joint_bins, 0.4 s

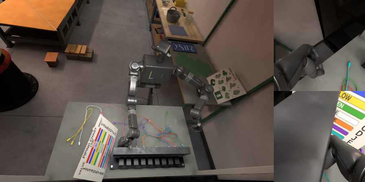R joints 58 3 -8 44 -18 -87 104, 675 -284 892, 35 20 -91, -7 -97 -24, 1, tips 16 35 105, 18 57 108, 7 46 62, -10 43 56, -22 42 51. L joints 76 57 -82 99 47 -88 127, 539 362 964, 29 -19 -94, -24 -96 12, 14, tips 17 -27 106, 17 -68 108, 6 -43 74, -10 -40 66, -22 -39 60. Torso joints 337. Base. Camera 870 -355 2057, -56 14 -81, 3 99 15

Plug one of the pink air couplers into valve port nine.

134 127 128 117 128 133 129 0 128 128 128 128 128 128 128 128 128 128 128 128 128 128 128 128 128 128 128 128 128 128 37 128 128 128 128 128 128 128 128 128 128 128 128 128 128 128 128 128 128 128
